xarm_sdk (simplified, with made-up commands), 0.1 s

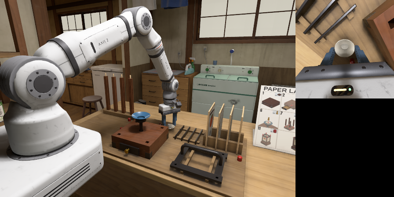R 670 -94 46, 0 0 -100, -84 54 0, 56. Base. Camera -166 -444 482, 83 48 -30, 50 -87 -2
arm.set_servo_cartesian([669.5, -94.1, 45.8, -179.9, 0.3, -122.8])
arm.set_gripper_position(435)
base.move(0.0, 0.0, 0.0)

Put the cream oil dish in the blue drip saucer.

arm.set_servo_cartesian([669.0, -93.5, 59.4, -179.9, 0.3, -122.8])
arm.set_gripper_position(359)
